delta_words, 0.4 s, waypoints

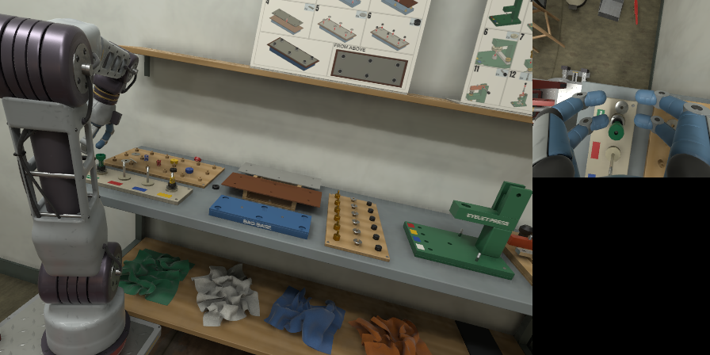R -445 313 830, -36 93 2, 5 0 100, 35, tips 18 -26 130, 18 26 131, -18 25 130, -18 -25 130. Base. Camera 379, 6 36 93, 99 -15 0

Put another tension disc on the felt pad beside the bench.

R left 4 down 30 ccw 1 close 1t500500500i500500500m500500500r500500500 B500500500
